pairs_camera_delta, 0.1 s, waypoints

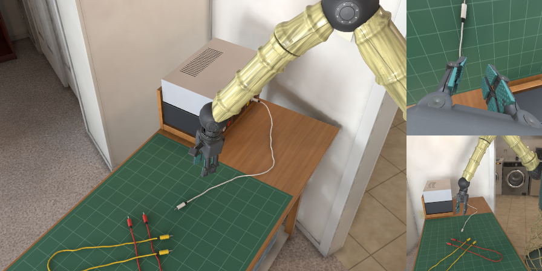R 4 96 1384, -12 65 75, -50 -69 52, 44. Camera 1105, 0 -74 -68

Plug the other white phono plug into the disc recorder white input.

position x=-50 y=+62 z=-38 rotation rx=-5.5 ry=-0.2 rz=-10.3 grip=-1
